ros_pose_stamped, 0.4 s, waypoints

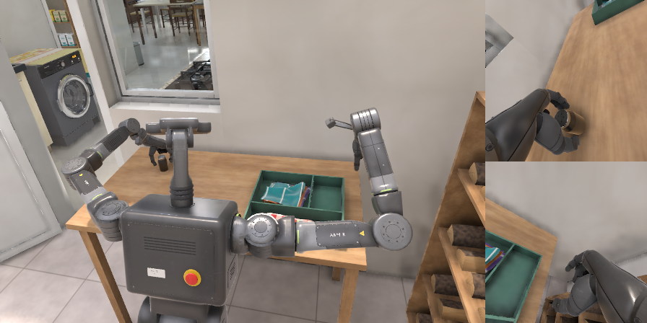R 452 -498 983, 0 -1 -100, 97 -26 0, 39, tips 15 9 124, 15 84 126, 6 43 74, -10 41 66, -22 39 59. L 647 332 804, 0 0 -100, -57 82 0, 58, tips 15 -10 124, 23 -83 126, 6 -84 125, -10 -40 67, -21 -39 60. Base. Camera -551 -347 1605, 82 21 -53, 20 -98 -6
right_pose: {position: {x: 0.4523, y: -0.4980, z: 0.9828}, orientation: {x: 0.794, y: 0.608, z: -0.003, w: 0.003}}
right_gripper: {position: 0.0393}
right_thumb: {thumb_x: 0.0147, thumb_y: 0.0094, thumb_z: 0.1244}
right_index: {index_x: 0.0152, index_y: 0.0840, index_z: 0.1255}
right_middle: {middle_x: 0.0057, middle_y: 0.0433, middle_z: 0.0739}
right_ring: {ring_x: -0.0100, ring_y: 0.0405, ring_z: 0.0662}
right_little: {little_x: -0.0215, little_y: 0.0389, little_z: 0.0594}
left_pose: {position: {x: 0.6474, y: 0.3321, z: 0.8035}, orientation: {x: 0.301, y: -0.954, z: -0.001, w: 0.002}}
left_gripper: {position: 0.0581}
left_thumb: {thumb_x: 0.0152, thumb_y: -0.0105, thumb_z: 0.1242}
left_index: {index_x: 0.0232, index_y: -0.0833, index_z: 0.1256}
left_middle: {middle_x: 0.0063, middle_y: -0.0838, middle_z: 0.1252}
left_ring: {ring_x: -0.0099, ring_y: -0.0402, ring_z: 0.0665}
left_little: {little_x: -0.0210, little_y: -0.0389, little_z: 0.0596}
base: {forward: 0.0000, left: 0.0000, turn_left: 0.000}

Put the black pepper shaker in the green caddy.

right_pose: {position: {x: 0.4522, y: -0.4980, z: 0.9828}, orientation: {x: 0.793, y: 0.609, z: -0.002, w: 0.001}}
right_gripper: {position: 0.0390}
right_thumb: {thumb_x: 0.0148, thumb_y: 0.0102, thumb_z: 0.1244}
right_index: {index_x: 0.0153, index_y: 0.0842, index_z: 0.1256}
right_ring: {ring_x: -0.0100, ring_y: 0.0406, ring_z: 0.0664}
right_little: {little_x: -0.0210, little_y: 0.0390, little_z: 0.0592}
left_pose: {position: {x: 0.6472, y: 0.3320, z: 0.8039}, orientation: {x: 0.297, y: -0.955, z: -0.002, w: 0.000}}
left_gripper: {position: 0.0447}
left_thumb: {thumb_x: 0.0153, thumb_y: -0.0179, thumb_z: 0.1242}
left_index: {index_x: 0.0240, index_y: -0.0765, index_z: 0.1256}
left_middle: {middle_x: 0.0063, middle_y: -0.0762, middle_z: 0.1252}
left_ring: {ring_x: -0.0099, ring_y: -0.0403, ring_z: 0.0659}
left_little: {little_x: -0.0216, little_y: -0.0389, little_z: 0.0597}
base: {forward: -0.0008, left: 0.0000, turn_left: 0.000}
